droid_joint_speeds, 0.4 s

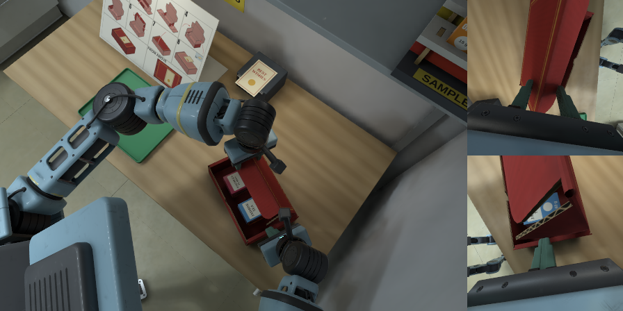R joints 132 6 -101 57 126 -68 -53, 614 56 76, -5 48 -88, 99 13 2, 0. L joints 138 30 -87 68 100 -106 -43, 608 230 177, 0 0 -100, -99 -13 0, 47. Torso joints 338. Base. Camera 450 -45 1003, 15 34 -93, 94 -34 3

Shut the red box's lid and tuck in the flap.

[0.00, 0.00, 0.00, 0.00, 0.00, 0.00, 0.00, 1.00, -0.09, 0.48, -0.01, 1.18, -0.45, 0.49, 0.62, 0.60, 0.000, 0.000, 0.000, 0.000]
